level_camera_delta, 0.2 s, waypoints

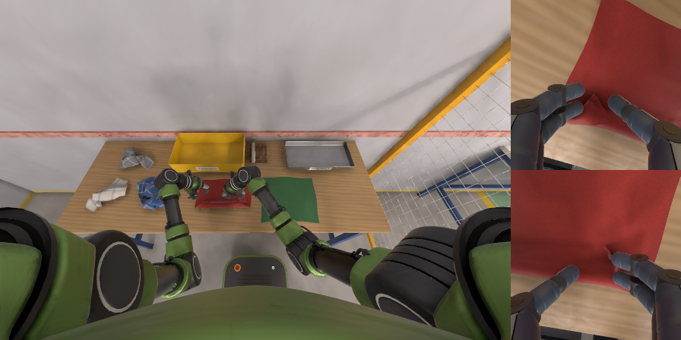R -108 820 350, -7 99 7, 97 5 24, 35, tips 0 -27 146, 12 25 147, -12 26 147. L -284 820 362, 2 100 6, 94 -3 35, 26, tips 0 22 146, 12 -21 147, -12 -21 147. Base. Head 0 58. Camera 882, 0 85 53, 100 0 0

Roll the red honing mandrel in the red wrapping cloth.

R484496494506466503505t500498500i500503500m500503500 L486492502505506497499t500498500i500501499m500500500 B500500500
